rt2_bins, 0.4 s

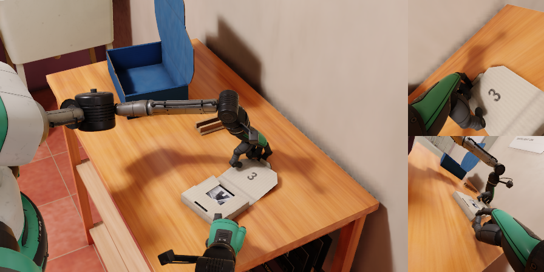R 493 34 6, 19 36 -91, 42 81 41, 0, tips 32 78 95, 29 109 121, 5 40 64, -10 38 59, -22 37 54. L 649 275 2, -20 -3 -98, -96 -19 20, 29, tips 16 -17 107, 16 -77 108, 6 -43 74, -10 -41 66, -21 -39 60. Camera 238 -678 924, 22 75 -62, 96 -28 0

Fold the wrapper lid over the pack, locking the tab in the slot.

0 128 128 128 128 128 128 255 128 128 128 128 128 128 128 128 128 128 128 128 128 128 128 120 125 160 126 138 128 178 128 128 128 128 128 128 128 128 128 128 128 128 128 128 128
